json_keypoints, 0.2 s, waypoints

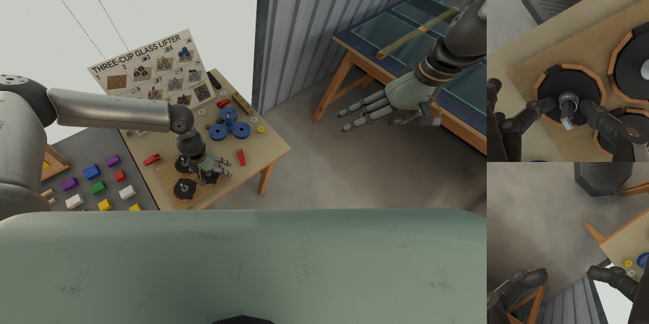R 410 -361 330, 0 0 -100, 0 100 0, 45, tips 0 -32 129, 23 101 131, 0 31 130, -23 101 131. L 395 139 38, 1 -5 -100, -9 99 -5, 29, tips 0 24 145, 23 -86 141, 0 -23 146, -23 -88 140. Base. Camera 116 -2 725, 42 0 -91, -1 -100 0
{"right": {"points": [410.7, -360.8, 450.3, 410.4, -393.1, 330.2, 410.4, -328.0, 330.3], "thumb": [0.0, -32.3, 129.1], "index": [23.0, 100.6, 131.0], "middle": [0.0, 30.5, 130.5], "ring": [-23.0, 100.6, 131.0]}, "left": {"points": [393.8, 145.1, 157.6, 392.6, 163.9, 36.5, 397.1, 114.9, 38.9], "thumb": [0.0, 24.5, 144.5], "index": [23.0, -85.7, 140.6], "middle": [0.0, -22.5, 146.1], "ring": [-23.0, -87.6, 140.1]}, "base": [0.0, 0.0, 0.000]}

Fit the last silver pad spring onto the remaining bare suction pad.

{"right": {"points": [410.6, -360.7, 450.3, 410.4, -393.1, 330.2, 410.4, -328.1, 330.3], "thumb": [0.0, -31.9, 129.0], "index": [23.0, 103.6, 128.1], "middle": [0.0, 30.8, 130.6], "ring": [-23.0, 103.6, 128.1]}, "left": {"points": [393.9, 144.5, 168.9, 392.6, 164.5, 47.8, 397.3, 113.2, 50.3], "thumb": [0.0, 25.5, 144.5], "index": [23.0, -96.7, 133.6], "middle": [0.0, -23.9, 146.1], "ring": [-23.0, -99.6, 131.1]}, "base": [-0.1, 0.0, 0.000]}
